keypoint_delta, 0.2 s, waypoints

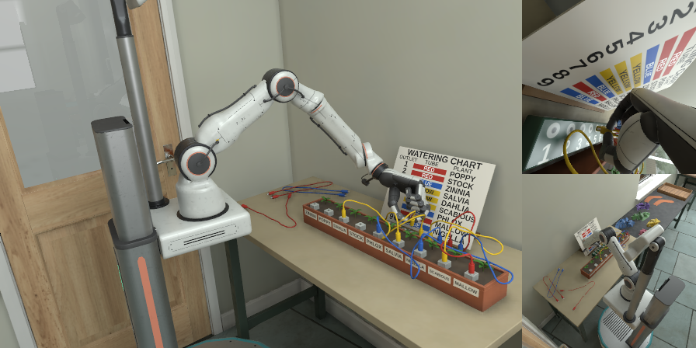R 445 681 1330, -3 70 -72, 100 0 -4, 0, tips 25 51 155, 26 78 157, 9 64 89, -14 61 79, -31 59 72. Base. Camera 1558, -3 33 94, 100 10 0

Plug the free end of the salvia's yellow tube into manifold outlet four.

R500482498t501508496i501491495m500499499r500500499l501501500 B500500500
